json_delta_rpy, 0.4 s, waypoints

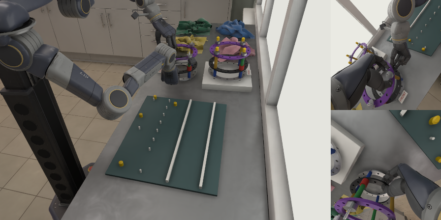R 495 211 52, 12 94 -31, -4 -31 -95, 0, tips 15 39 123, 23 54 125, 6 53 126, -10 43 56, -22 42 51. L 443 247 149, 0 1 -100, -83 55 1, 35, tips 15 -22 124, 23 -72 125, 6 -72 125, -10 -40 66, -22 -39 59. Base. Camera 548 -823 641, -9 78 -62, 100 8 -4

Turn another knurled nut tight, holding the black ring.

{"right": {"position": {"x": 0.1, "y": 0.0, "z": 0.2}, "rotation": {"roll": -0.2, "pitch": 0.2, "yaw": 0.0}, "thumb": {"thumb_x": 1.1, "thumb_y": 25.0, "thumb_z": -11.1}, "index": {"index_x": -1.0, "index_y": -8.9, "index_z": -3.2}, "middle": {"middle_x": -2.0, "middle_y": -24.5, "middle_z": -18.4}, "ring": {"ring_x": -0.3, "ring_y": -0.6, "ring_z": 0.2}, "little": {"little_x": 0.3, "little_y": 0.0, "little_z": -0.1}}, "left": {"position": {"x": -0.6, "y": -0.6, "z": -0.8}, "rotation": {"roll": -0.1, "pitch": -0.1, "yaw": 31.9}, "thumb": {"thumb_x": 0.1, "thumb_y": 0.7, "thumb_z": 0.0}, "index": {"index_x": 0.0, "index_y": -0.5, "index_z": 0.0}, "middle": {"middle_x": 0.0, "middle_y": -0.4, "middle_z": 0.7}, "ring": {"ring_x": 0.0, "ring_y": -0.3, "ring_z": -0.7}, "little": {"little_x": -0.1, "little_y": -0.6, "little_z": -0.5}}}
